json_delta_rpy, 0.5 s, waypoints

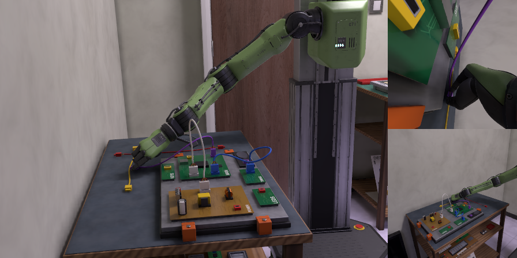R 377 -771 795, -30 -68 -67, 90 -44 5, 3, tips 15 34 124, 17 60 126, 6 45 63, -11 42 56. Base. Camera 1671 -613 1271, -96 3 -27, 4 100 -5

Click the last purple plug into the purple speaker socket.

{"arm": {"position": {"x": 5.2, "y": 2.3, "z": 54.7}, "rotation": {"roll": 5.3, "pitch": -10.4, "yaw": -22.0}, "grip": 0.00, "thumb": {"thumb_x": 3.0, "thumb_y": 18.0, "thumb_z": -6.0}, "index": {"index_x": 2.0, "index_y": -17.9, "index_z": -6.9}, "middle": {"middle_x": 0.0, "middle_y": 0.1, "middle_z": 0.0}, "ring": {"ring_x": -0.1, "ring_y": 0.0, "ring_z": -0.1}}, "base": {"forward": 0.1, "left": 0.0, "turn_left": 0.0}}
